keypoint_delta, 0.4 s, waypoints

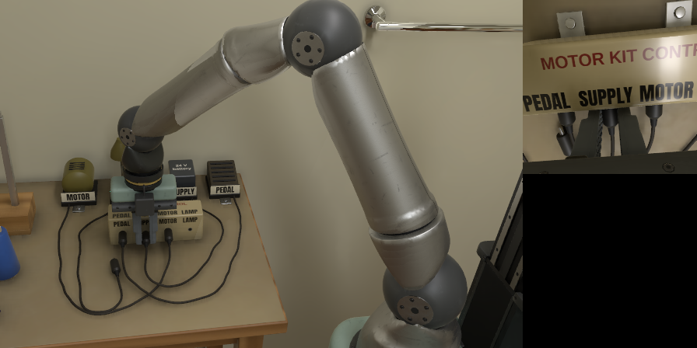R -163 666 821, 0 100 -1, 98 0 20, 14. Camera 701, 4 53 85, 100 -8 0

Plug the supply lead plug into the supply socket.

R498501513512500506484500500
